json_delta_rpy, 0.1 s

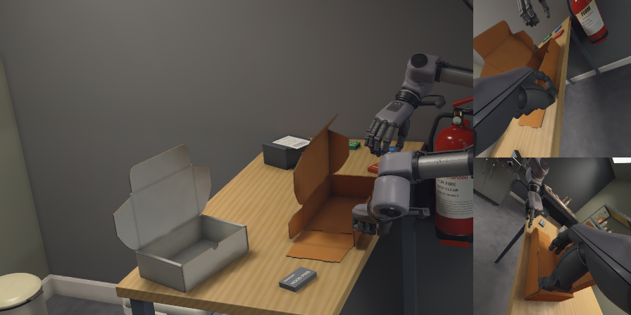R 321 -110 1007, 18 22 -96, 29 92 26, 60, tips 15 9 124, 24 84 126, 5 84 125, -14 84 122, -36 85 109. L 288 194 891, 19 -9 -98, -48 86 -17, 0, tips 33 -78 94, 26 -110 121, 5 -40 64, -11 -38 59, -27 -37 54. Base. Camera -124 1624 1665, 44 -83 -34, -90 -43 -11

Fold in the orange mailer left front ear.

{"right": {"position": {"x": 13.0, "y": -1.3, "z": -10.6}, "rotation": {"roll": -2.3, "pitch": 1.8, "yaw": 2.4}}}
